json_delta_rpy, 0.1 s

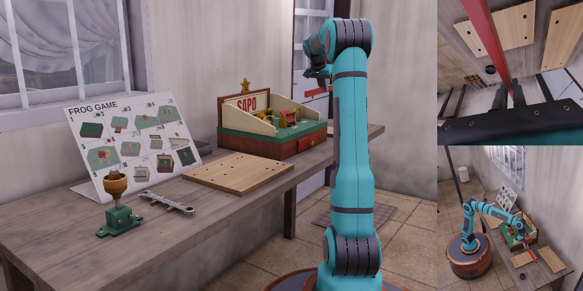R 881 -22 989, 42 -28 -86, 56 83 0, 11. Base. Camera -898 235 1224, 95 13 -28, 13 -99 -3

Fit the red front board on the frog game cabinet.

{"arm": {"position": {"x": -23.7, "y": -0.2, "z": -0.3}, "grip": 0.00}}
